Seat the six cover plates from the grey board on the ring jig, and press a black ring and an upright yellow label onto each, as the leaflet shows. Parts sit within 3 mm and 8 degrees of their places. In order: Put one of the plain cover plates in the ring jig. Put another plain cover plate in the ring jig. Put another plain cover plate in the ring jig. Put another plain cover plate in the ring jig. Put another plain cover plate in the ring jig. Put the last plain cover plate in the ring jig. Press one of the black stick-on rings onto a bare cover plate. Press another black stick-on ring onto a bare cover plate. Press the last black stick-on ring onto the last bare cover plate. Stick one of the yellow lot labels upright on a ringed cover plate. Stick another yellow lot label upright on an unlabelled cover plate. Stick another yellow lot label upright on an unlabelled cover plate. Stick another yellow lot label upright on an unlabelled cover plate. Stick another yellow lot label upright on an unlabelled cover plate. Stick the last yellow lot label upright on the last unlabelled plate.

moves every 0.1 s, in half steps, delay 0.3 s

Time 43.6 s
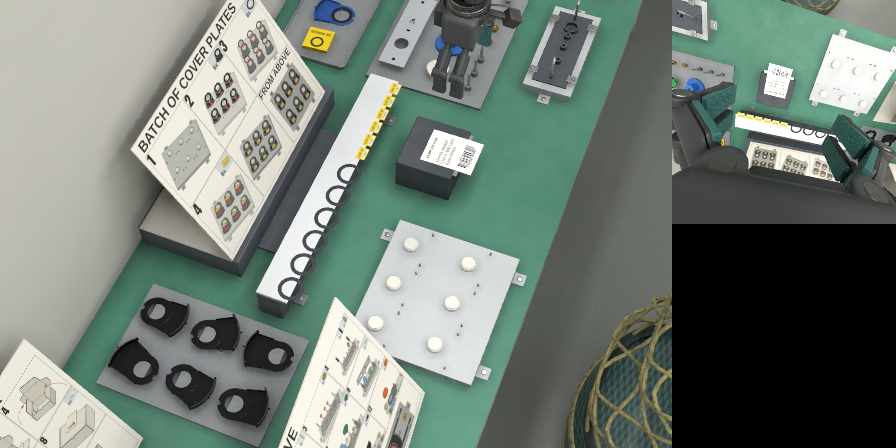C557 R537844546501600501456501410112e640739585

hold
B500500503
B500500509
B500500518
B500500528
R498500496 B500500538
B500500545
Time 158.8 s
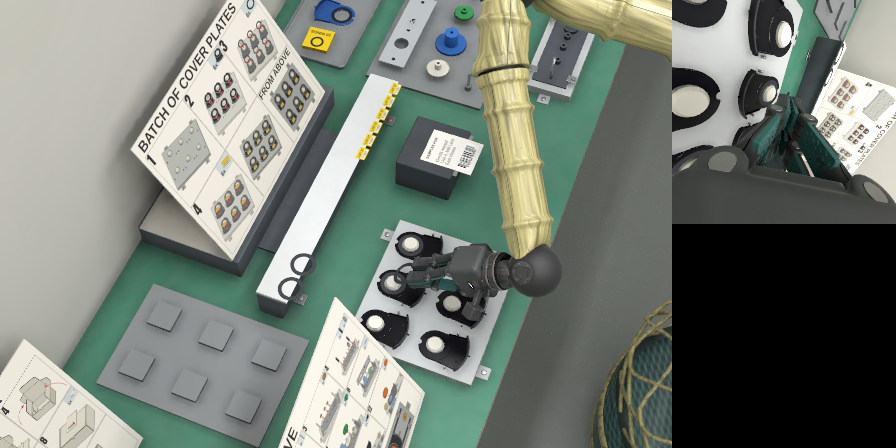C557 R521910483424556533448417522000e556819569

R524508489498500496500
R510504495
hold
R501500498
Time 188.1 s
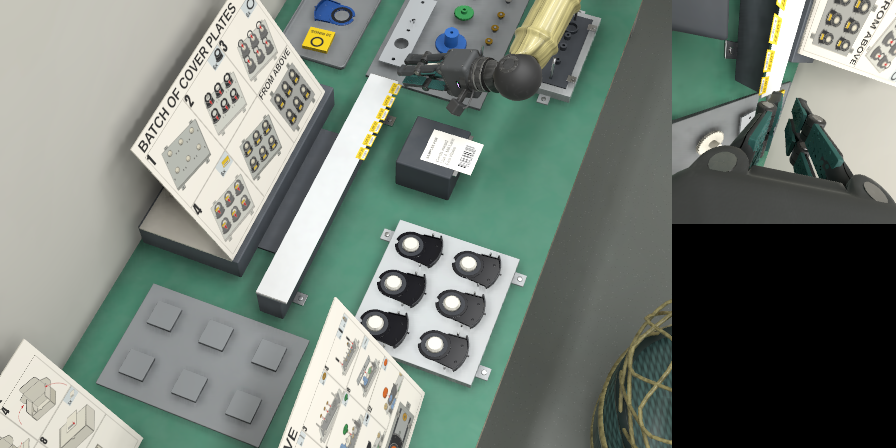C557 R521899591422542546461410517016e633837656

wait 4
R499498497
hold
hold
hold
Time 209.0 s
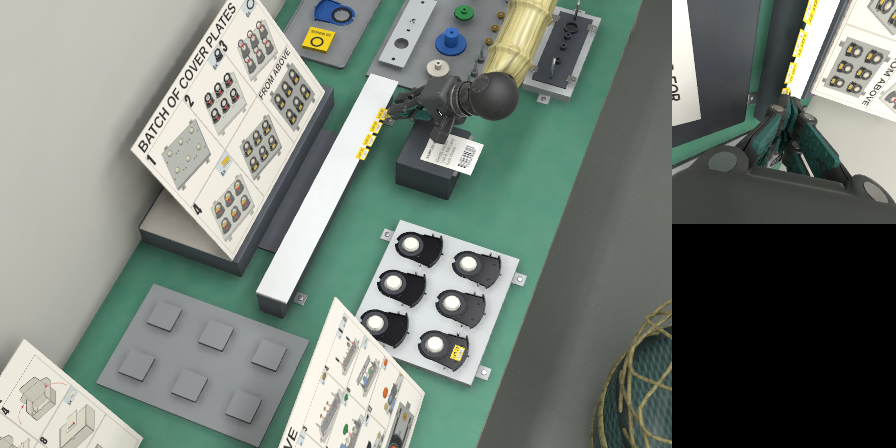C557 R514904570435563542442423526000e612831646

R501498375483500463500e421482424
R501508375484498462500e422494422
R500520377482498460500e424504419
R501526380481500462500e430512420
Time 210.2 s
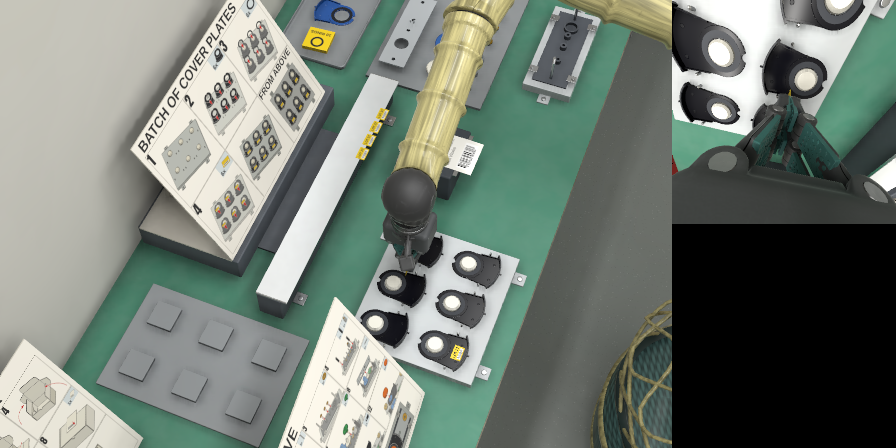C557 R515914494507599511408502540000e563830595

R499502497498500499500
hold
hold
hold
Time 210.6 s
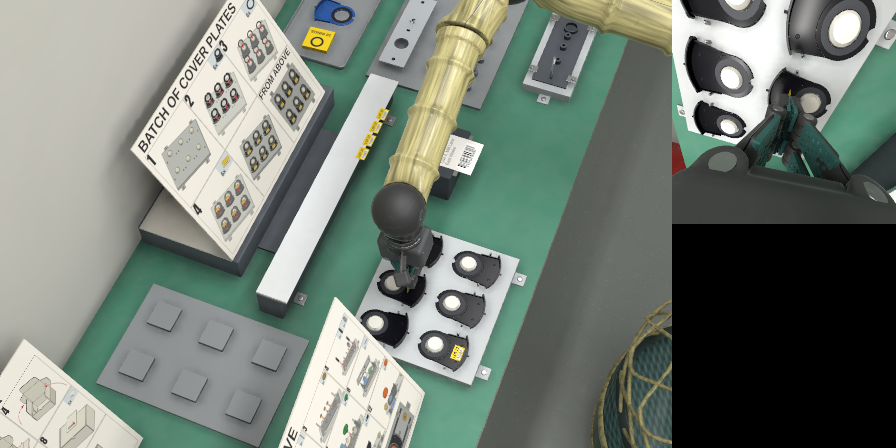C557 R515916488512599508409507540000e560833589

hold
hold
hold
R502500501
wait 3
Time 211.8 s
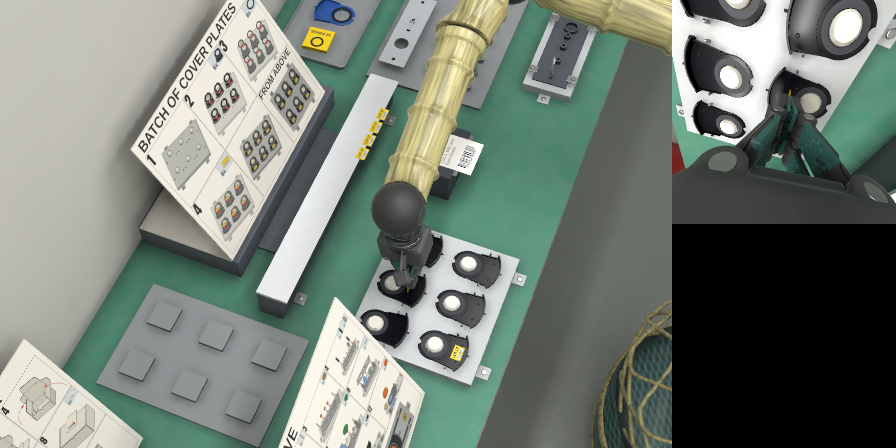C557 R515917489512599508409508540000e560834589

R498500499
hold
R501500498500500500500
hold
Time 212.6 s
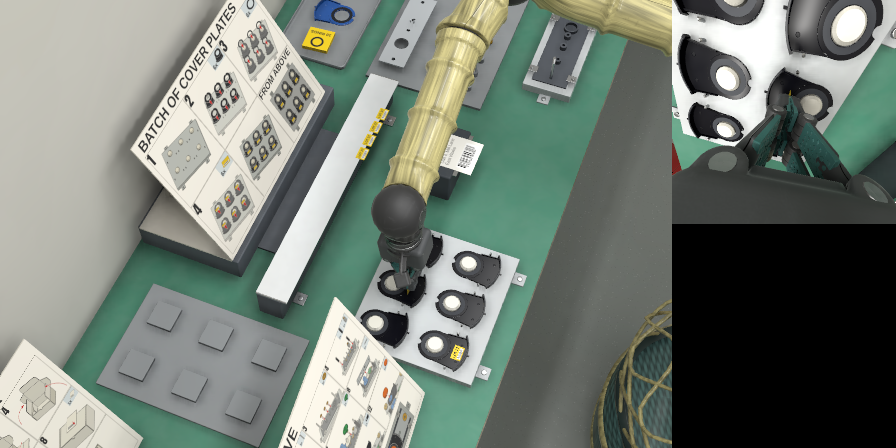C557 R515918489512599508409508540000e560834590

hold
hold
R500500500
hold
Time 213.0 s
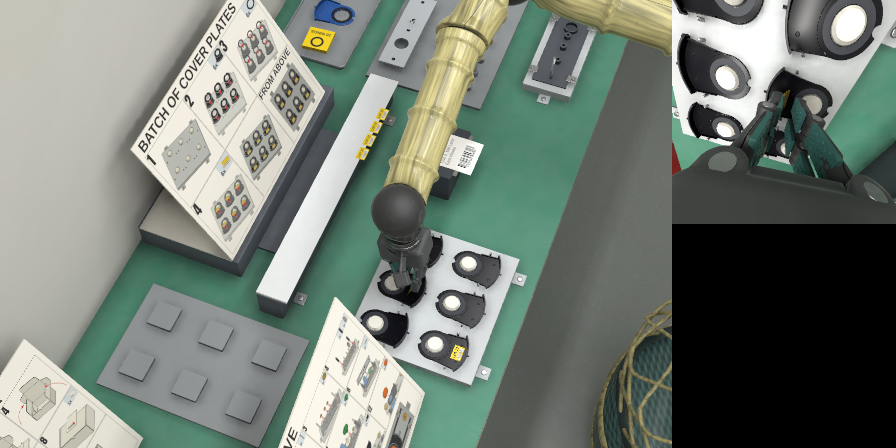C557 R515918489512599507409508540016e560835590

hold
hold
R500500500502502501492
hold
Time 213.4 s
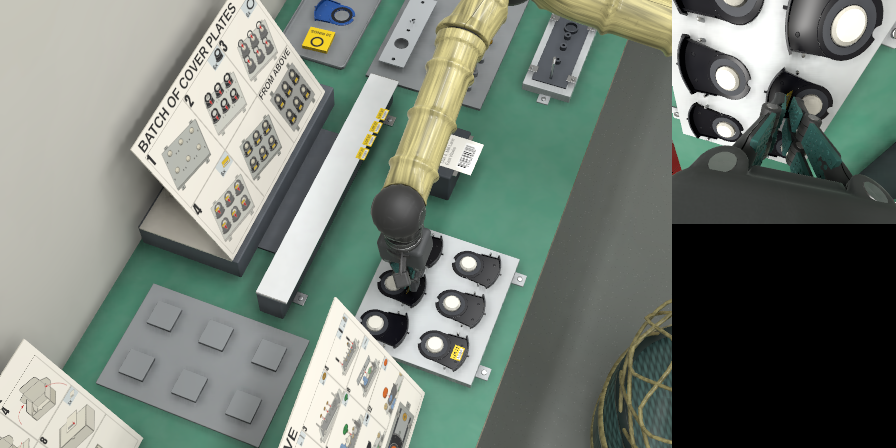C557 R515918489512599508409508540008e560835590

hold
R500500500
hold
hold
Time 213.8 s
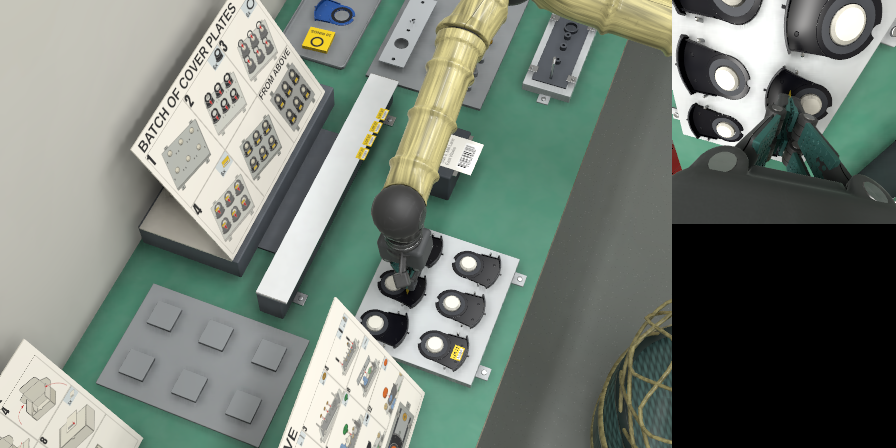C557 R515918489511599508409507541000e560834589

R500494500
R500488500
R501488498
R501492498
hold
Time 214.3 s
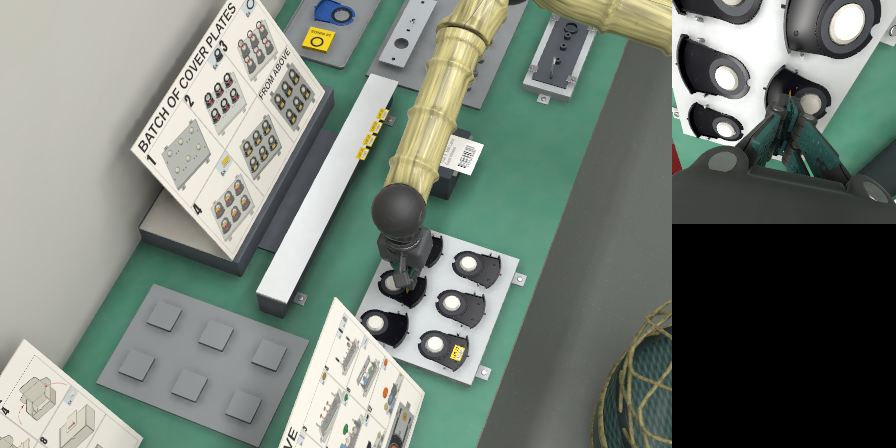C557 R514918489511599508409507541000e560834590

R500498500
hold
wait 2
R501510498
R502520497501498498500
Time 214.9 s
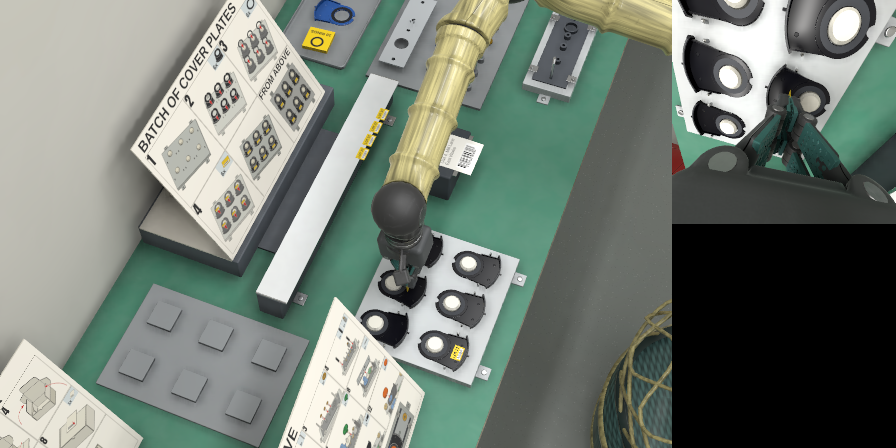C557 R515916489511599508409507541000e560833590

R500518496
R499506497
hold
hold
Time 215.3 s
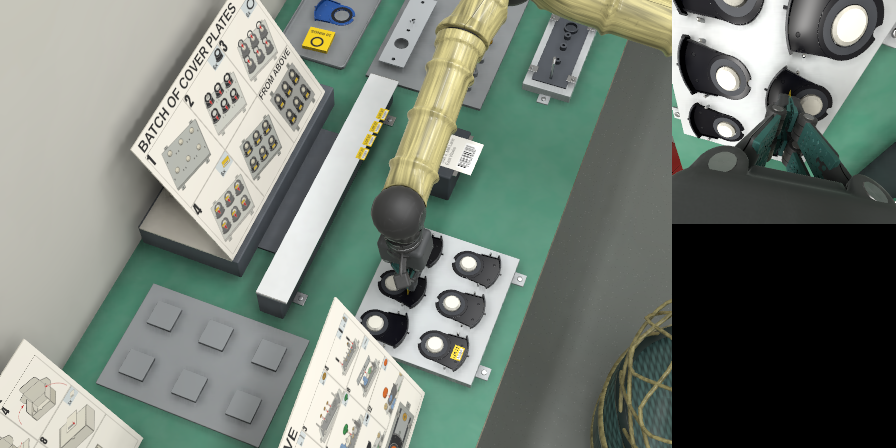C557 R515918489512599509409508540000e560834589

R500500500
hold
hold
hold
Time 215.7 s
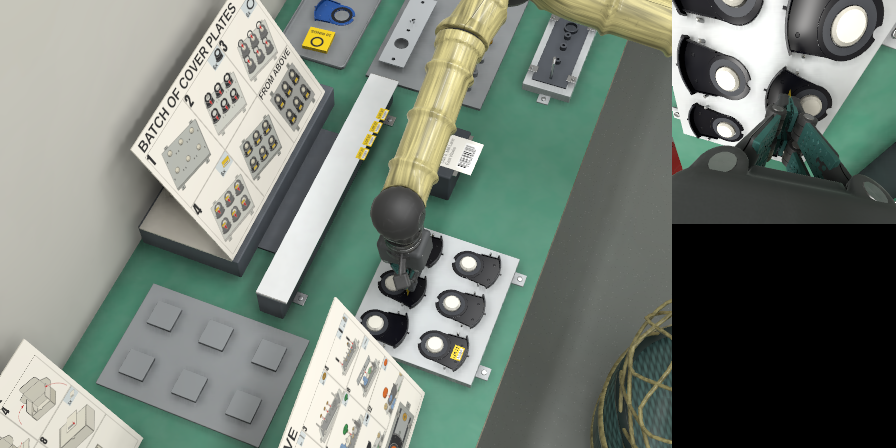C557 R515918489512599509409508540000e560834589

R501500498500500500510
R501500498500500500503
hold
R500500500
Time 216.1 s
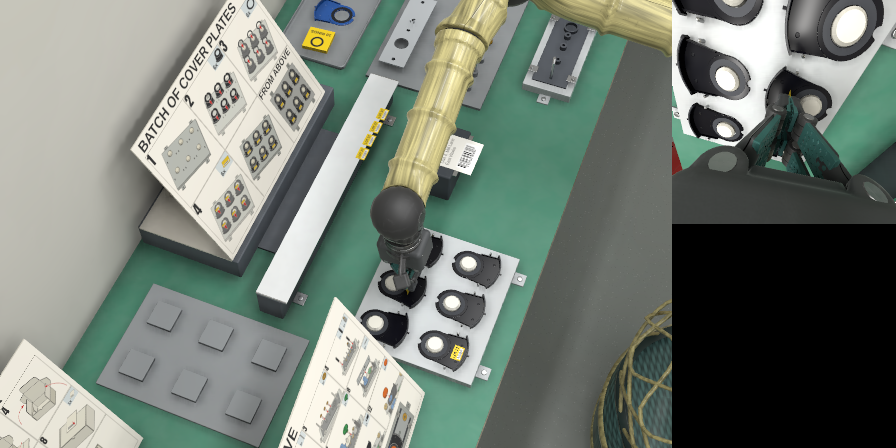C557 R515918489512599509409508540000e560834589

hold
hold
hold
hold
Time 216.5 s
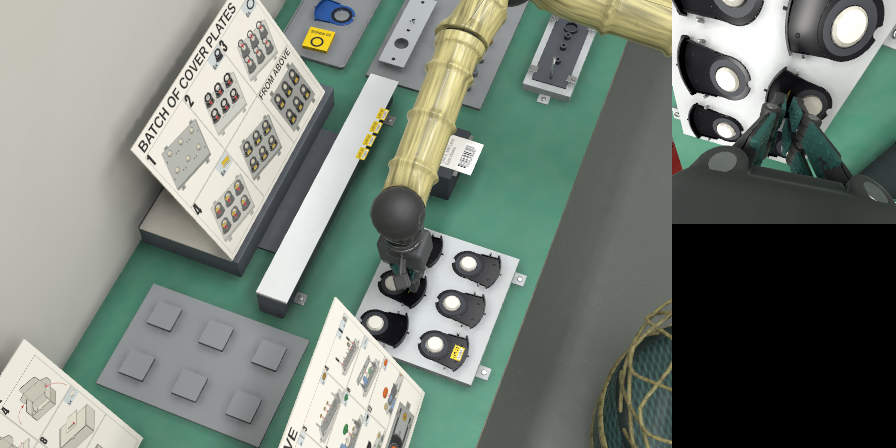C557 R515919489512599509409508540008e560834589

R500502500501500506500
R500504500504500509500
R501504498504500509500
R501504498503500507500
R503500499502500504500
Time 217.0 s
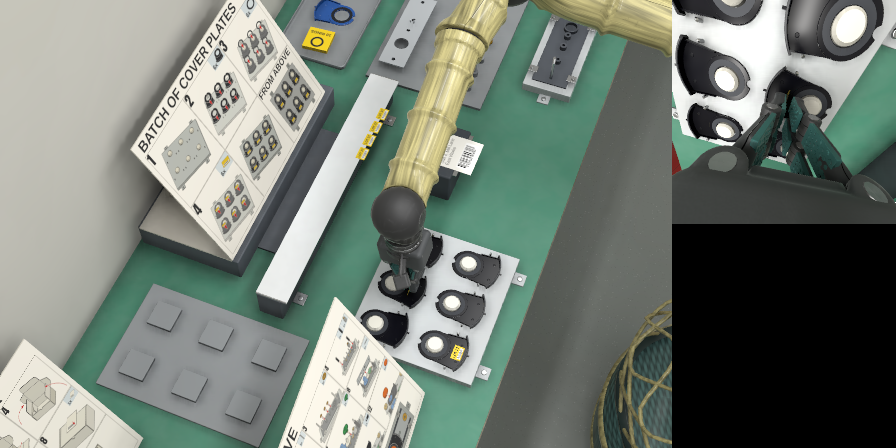C557 R515919489511599509408506540008e560834589

R504492498
R507490497
R507494497
R505496496
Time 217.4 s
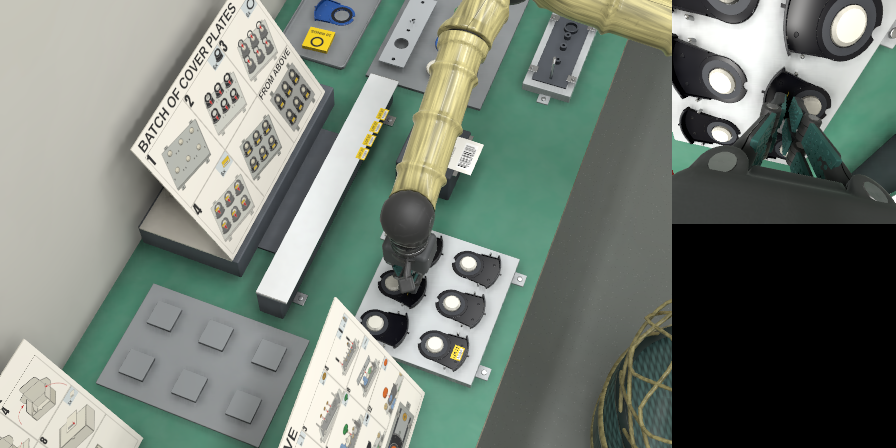C557 R515920489505599511408501540008e560833589

R505496496
R507492497
R507490497499500502510
R503490492492500502500
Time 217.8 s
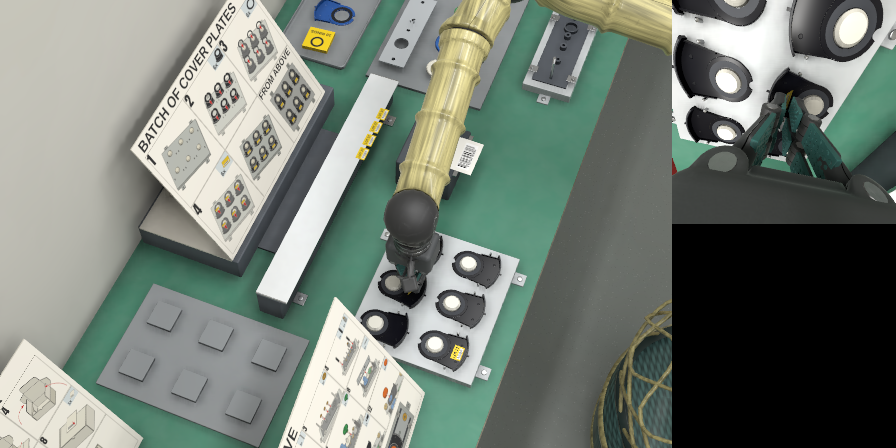C557 R516918488505599511408500540008e560832588

R499494487485500502525
R496498488485502502500
R496500491486502503500
R498500492492500502500
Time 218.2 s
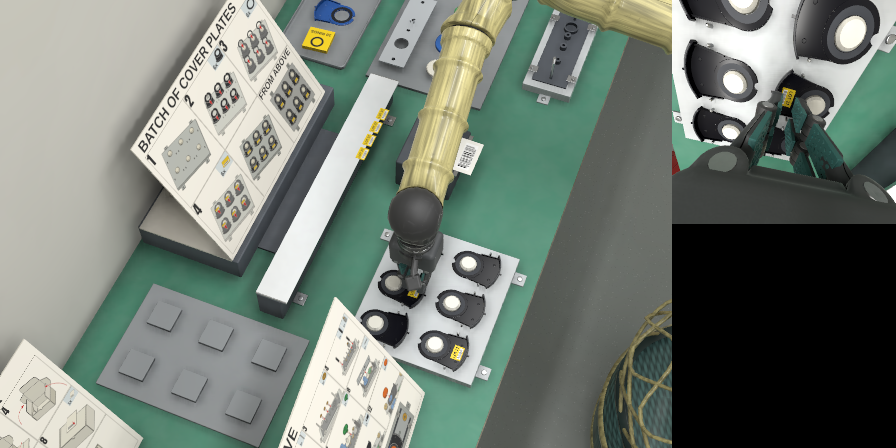C557 R517916487504600509408501540019e561831590

hold
R500502500
hold
hold
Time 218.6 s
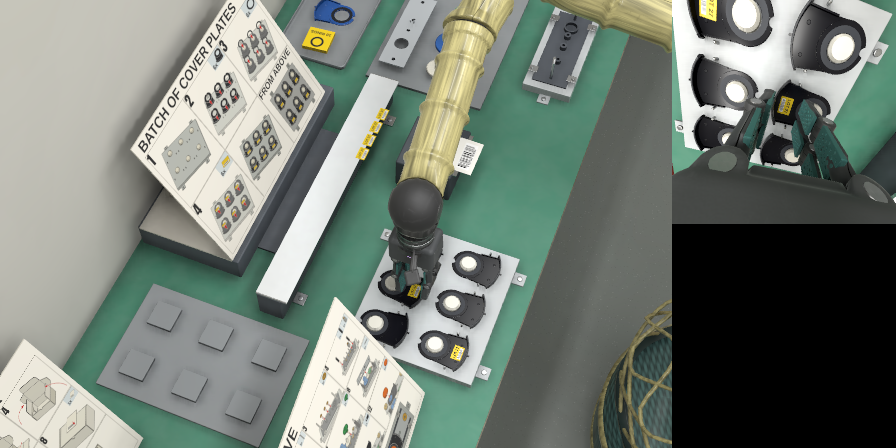C557 R516916485503600499409503540034e562833593

hold
hold
R510510495499500497488
R521520490498500496500
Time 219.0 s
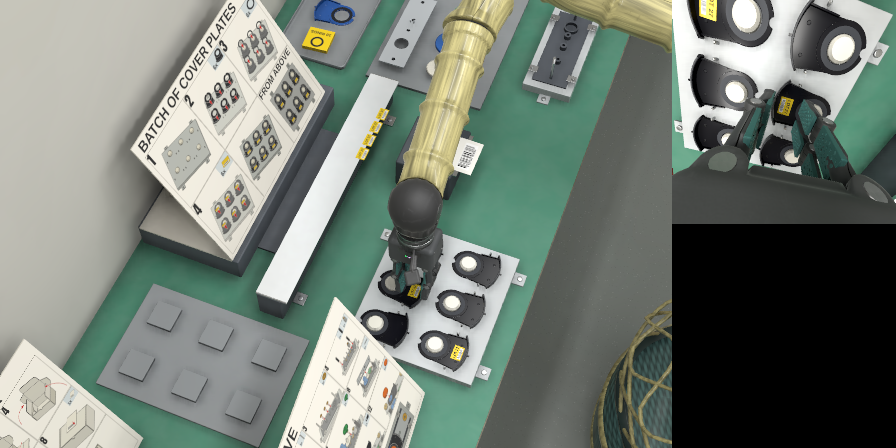C557 R516916485503600499408503540034e562833593

R517524492
R508520498
R503518499
R500518500
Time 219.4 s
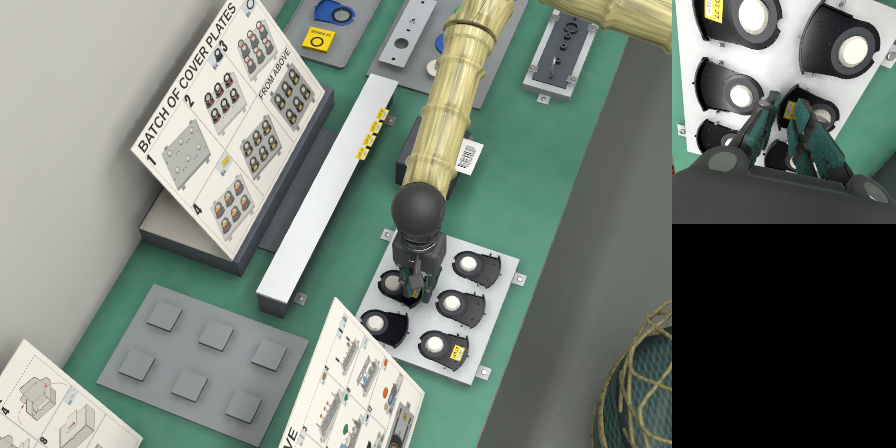C557 R519919484505600498409505540022e562835593

hold
hold
hold
R502494501e503506507
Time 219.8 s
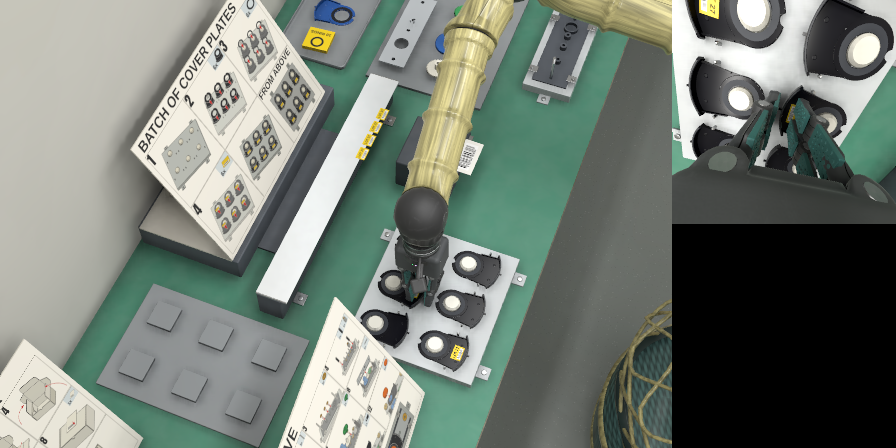C557 R519922484504600498409504540022e562836593

R501476510500500500500
R498460541505500510500
R497454576513502520500
R499458599516502527500
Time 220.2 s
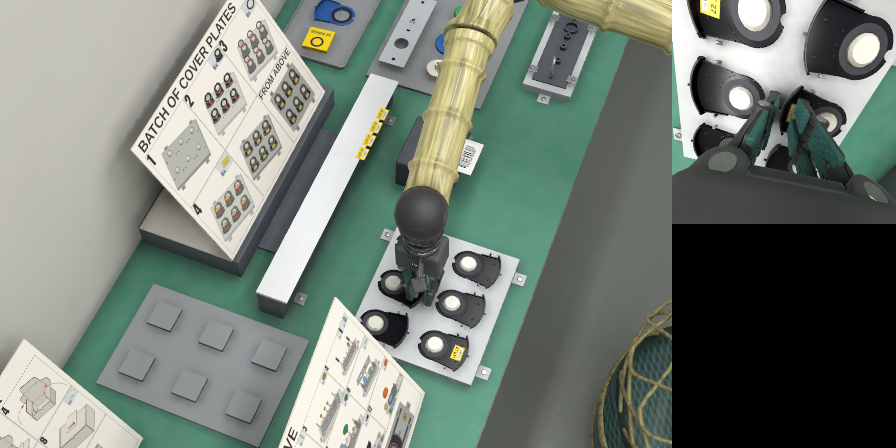C557 R520921484504600498409505540022e562836593

R497462609518502531493e553460574
R497462614520502532500e556470573
R498462615520502532500
R498462615518502531500
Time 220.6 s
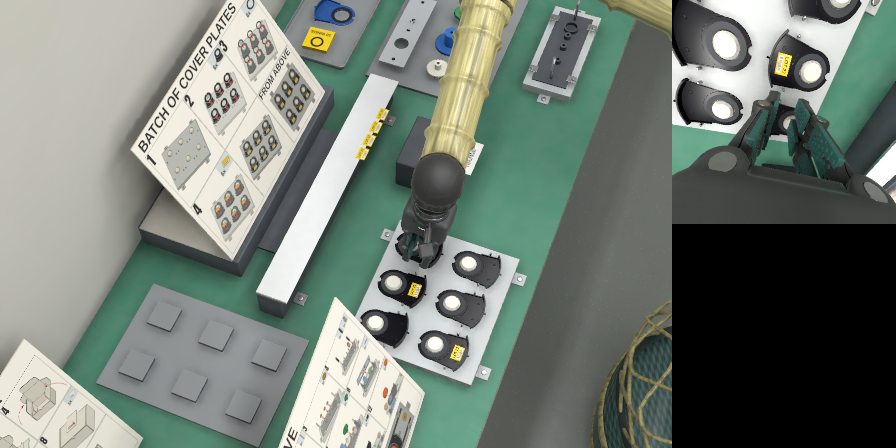C557 R519912501488599507410486541022e569828603

R497464614518502531500
R495468616520502532500e569494570
R495474616520502532500e570504566
R496486618520504532500e571514564
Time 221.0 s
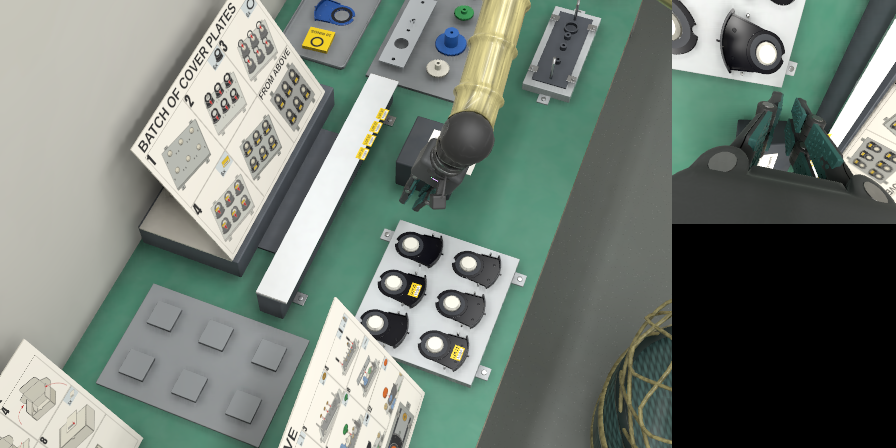C557 R518904526465592520417460538015e582822620

R497496617522504533500e569526560
R498510612520502532500
R498516600518502528500
R498514574513502520500
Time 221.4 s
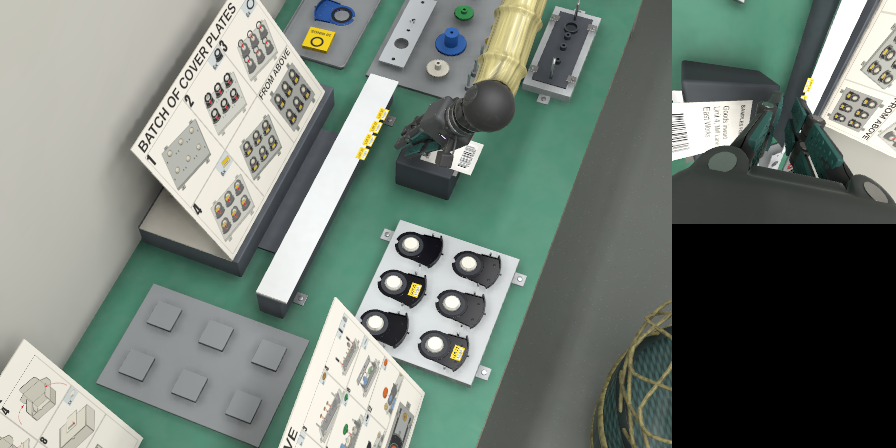C557 R517899552446577533430437532015e598822635

R499510547509502515500
R499506523506502509500
R501502510
R500500504502500501500
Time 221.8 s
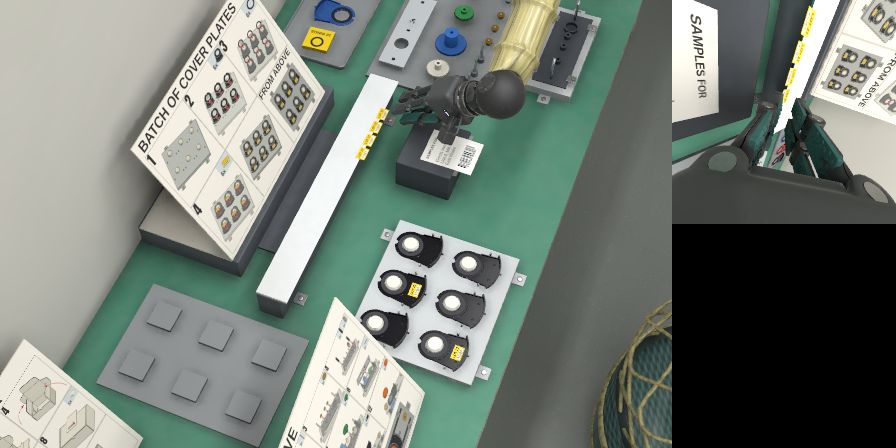C557 R517902571433562541443422525015e612828646

hold
hold
hold
hold
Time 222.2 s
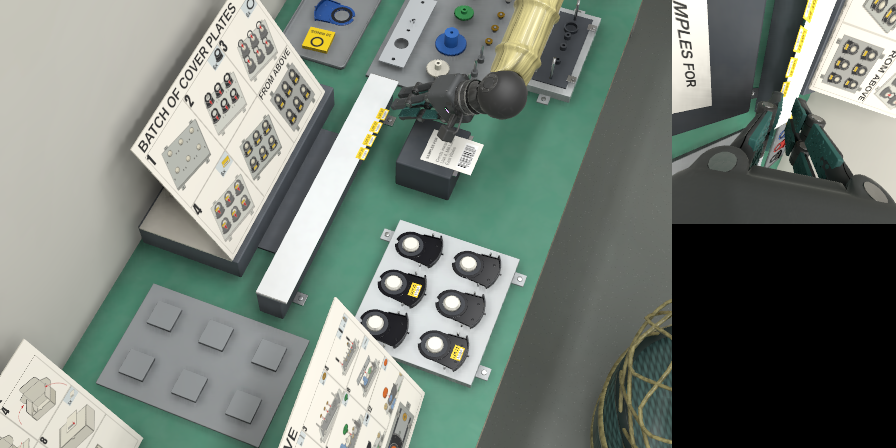C557 R517902573432559543445420524015e614830647

hold
R491514504
R480528509
R477528509
R479520508
R481516507
R483514504
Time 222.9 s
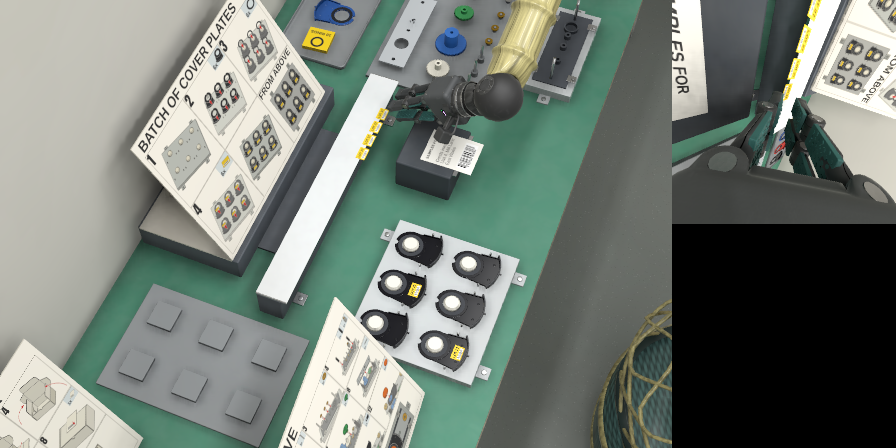C557 R515906574432559543445420524015e613830646

R489508502
R497500501501500503500
R502492501504500509500
R501488498506500516500
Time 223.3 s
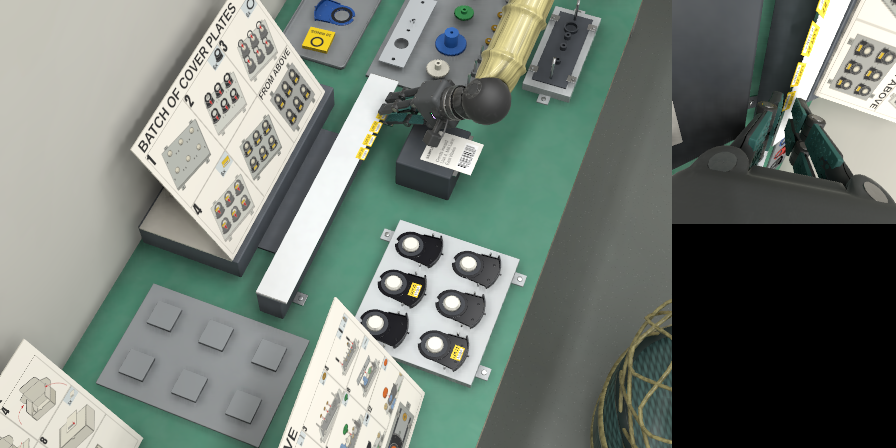C557 R511910576432559543445420524015e611831645

R501492498504500512500
hold
hold
R500500500502500501485
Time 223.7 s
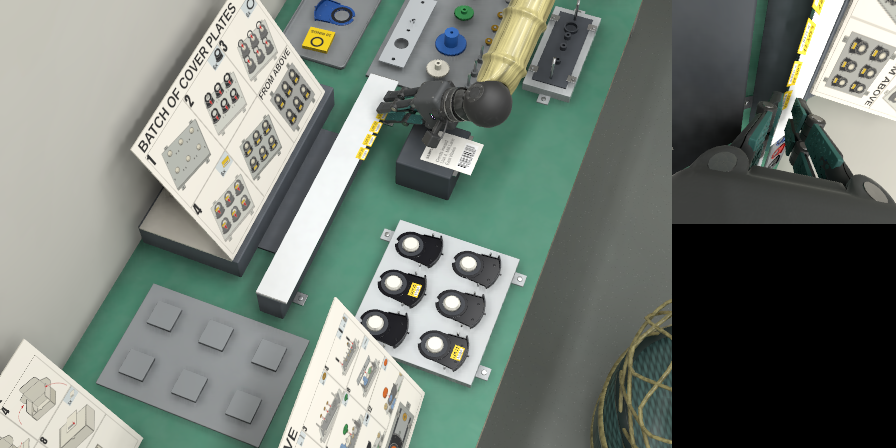C557 R510909576428554544450416522016e611832645

hold
hold
hold
hold
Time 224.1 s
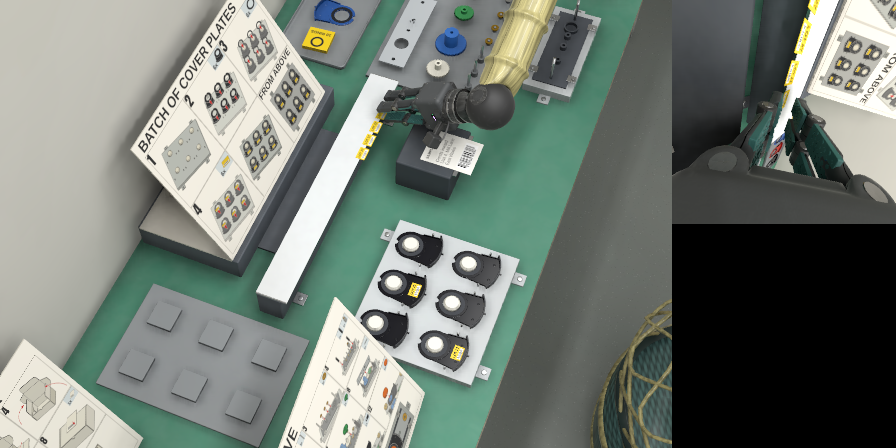C557 R510909576427552545452415521013e610832645

hold
R502488494499500497500
R505476484498500496500
R514472455494500487500e484484488
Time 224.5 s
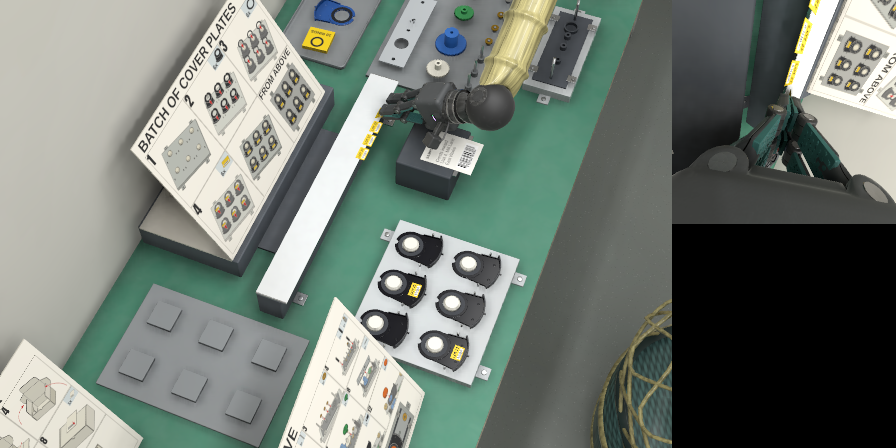C557 R510909576427552545452415521000e610832645

R522474424491500477500e463478472
R527478401489500472500e446468459
R532480390487500468500e438464449
R535486385485500467500e433470441
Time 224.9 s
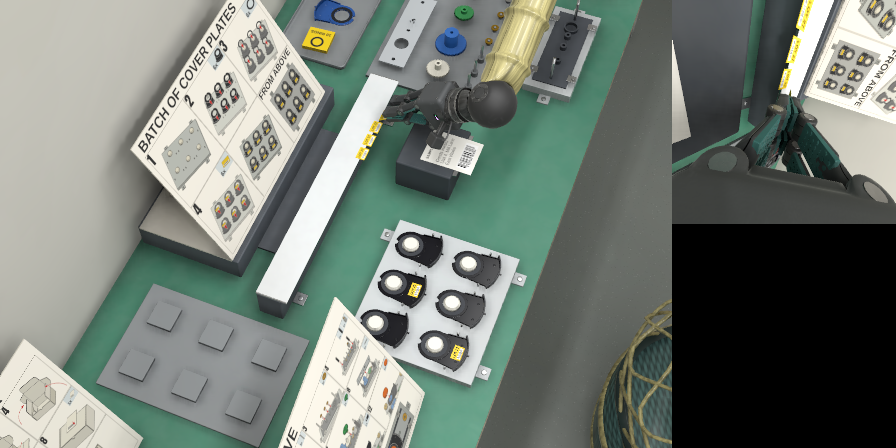C557 R512904570431558543447419523000e609830644

R535496385484500466500
R534508387485500464500
R535518385485500464500
R535524385485500467500e433504429
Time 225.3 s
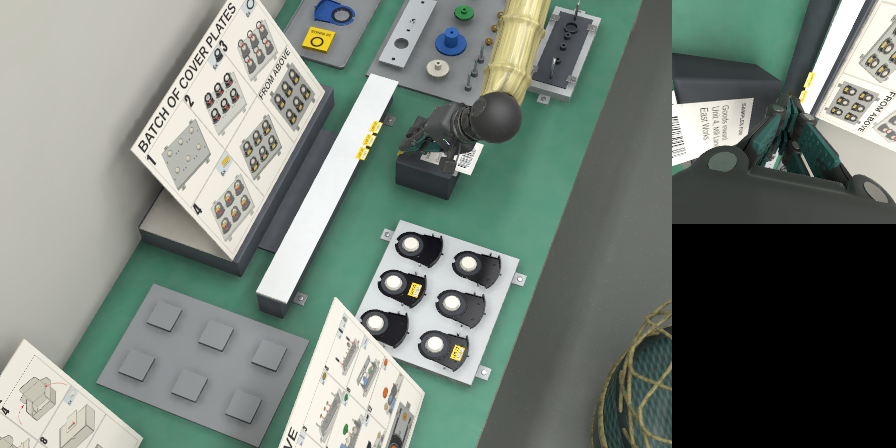C557 R519901547446576537430435530000e597824634

R535526385484500466500e439512433
R534528387484500466500e441516432
R535528385484500466500e442522428
R536526383484500466500e444528427
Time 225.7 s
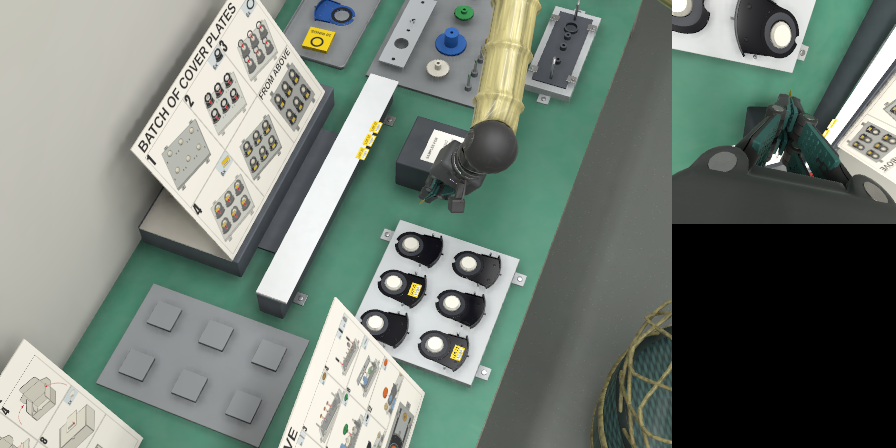C557 R527905523467590528417458536000e582821619

R537526386484500466500e449534427
R535526392485500467500e454536431
R530524401486500470500e460540437
R521518426490500479500
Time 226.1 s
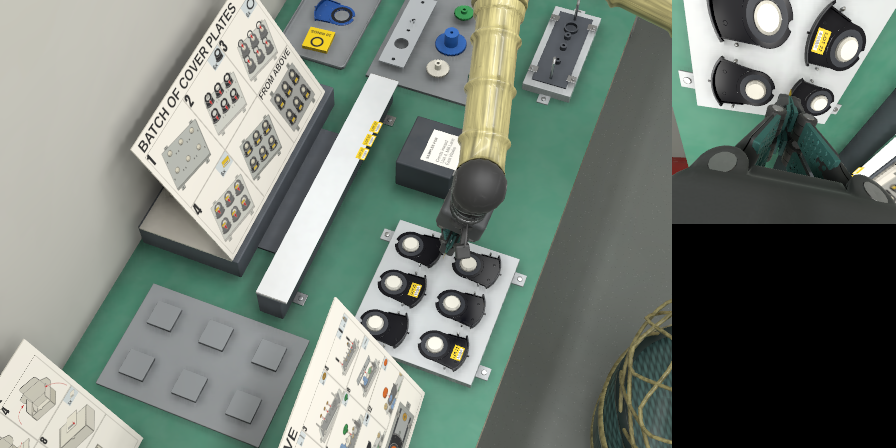C557 R534910498491598518410485540000e569825604

R516512453491500487500
R509504475495500492500
R505502489498500496500
hold
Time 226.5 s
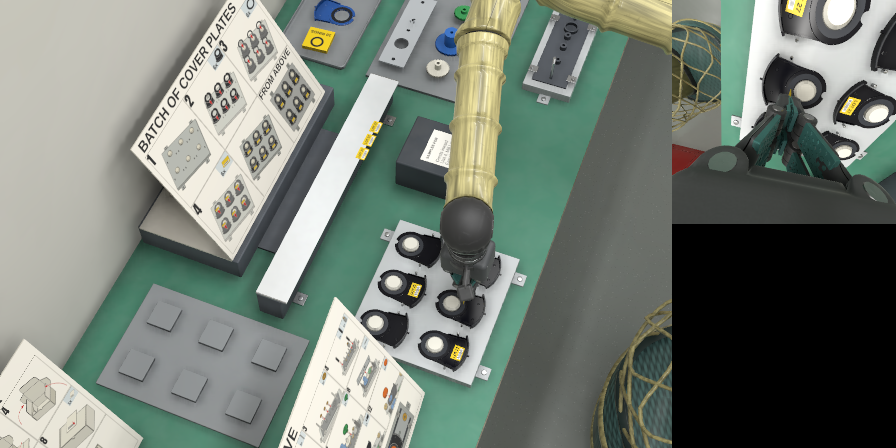C557 R540915480509599510409505540000e561832590

hold
hold
hold
hold
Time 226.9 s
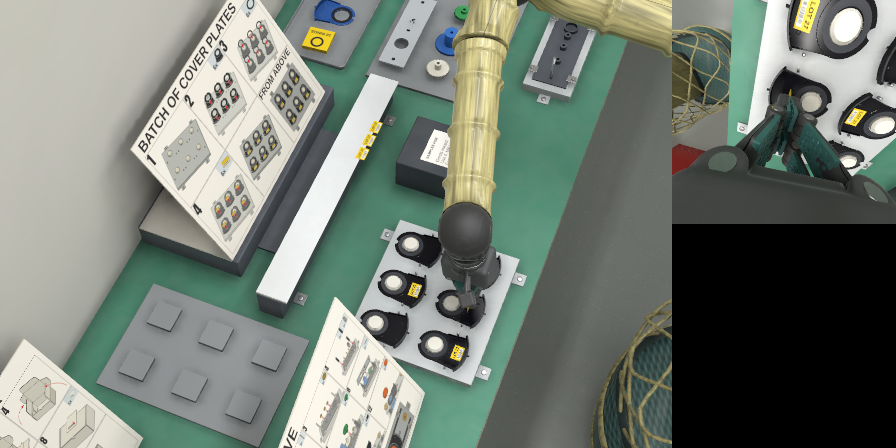C557 R541915478512599508409508540000e560834588

R499514497
R499524497e498520496
R499518497
hold
R500502500
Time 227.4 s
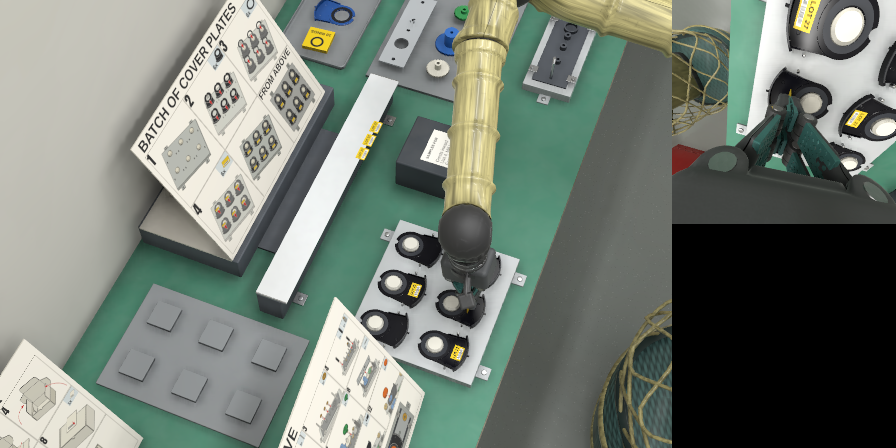C557 R541917477512599508409508540000e559834588

hold
hold
R500504500
hold
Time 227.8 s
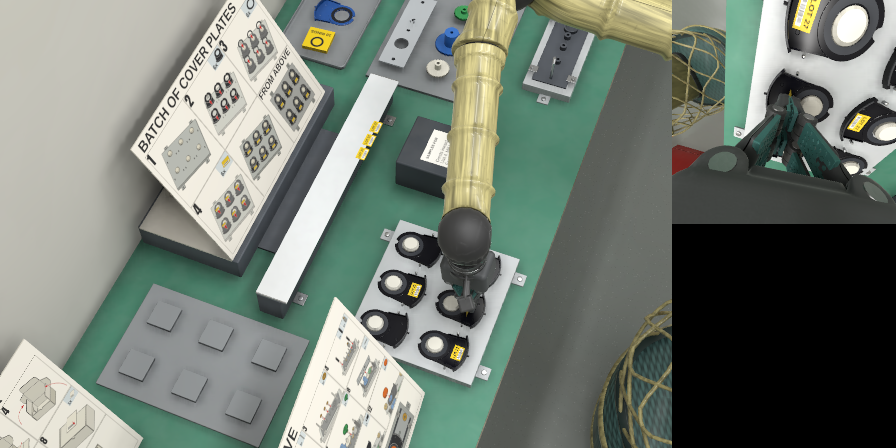C557 R540919477512599508409508540000e559836588

R501506498
hold
hold
R500500500
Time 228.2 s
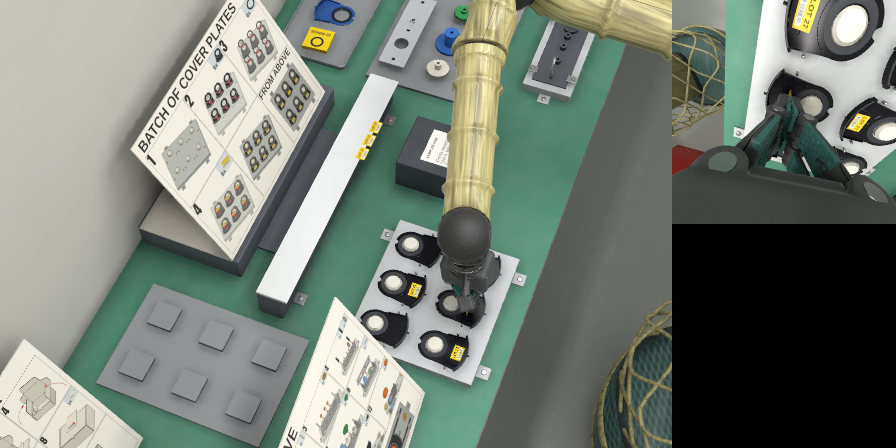C557 R540919477512599508409508540000e559836588

hold
hold
hold
R500500500500500500510
R500500500500500500503
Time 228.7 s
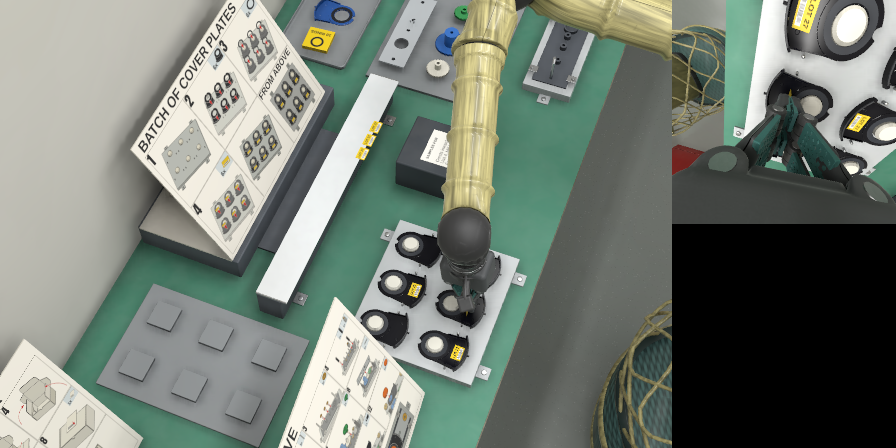C557 R540919477512599508409508540000e559836588

hold
hold
hold
hold
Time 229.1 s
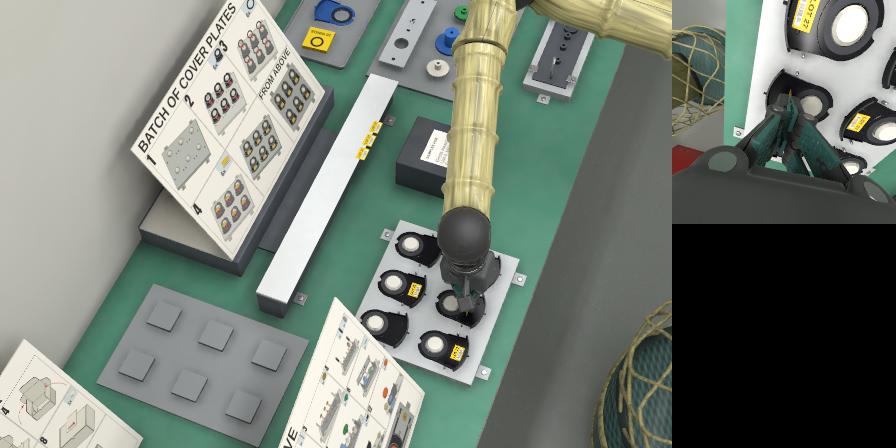C557 R540919477512599508409508540000e559836588

hold
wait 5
R500502500502500504500
R500502500504500509500
R501504498504500509500
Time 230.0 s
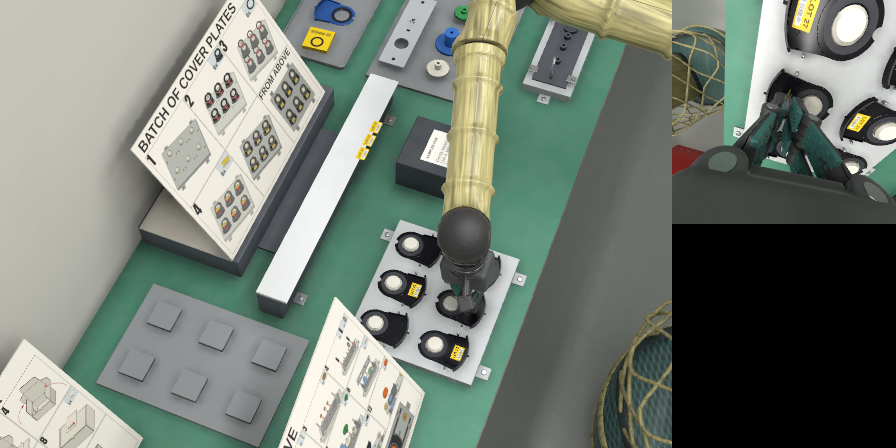C557 R540919477512599508409508540008e559836588

R501504498505500508500
R503500499
R506492499501500503500
R507490497
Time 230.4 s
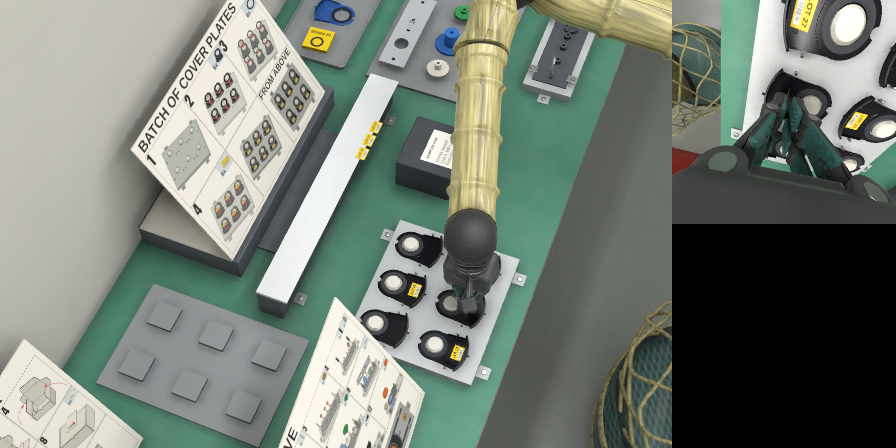C557 R540919477507599510409503540008e559835587

R507492497
R505496496
R504496498
R507492497
